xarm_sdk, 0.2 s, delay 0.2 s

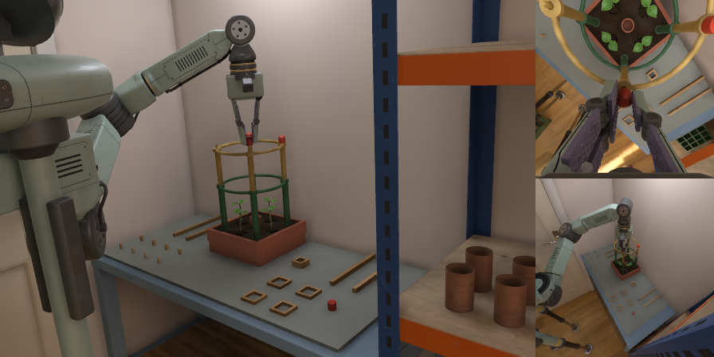R 711 -77 334, -1 0 -100, 61 -79 0, 16. Base. Camera -314 -734 543, 83 50 -25, 50 -87 -7
arm.set_servo_cartesian([711.1, -77.4, 333.7, -180.0, 0.4, 37.6])
arm.set_gripper_position(110)
base.move(0.0, 0.0, 0.0)

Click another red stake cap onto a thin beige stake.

arm.set_servo_cartesian([711.1, -77.7, 330.1, -180.0, 0.4, 37.7])
arm.set_gripper_position(0)
base.move(-0.1, 0.0, 0.0)
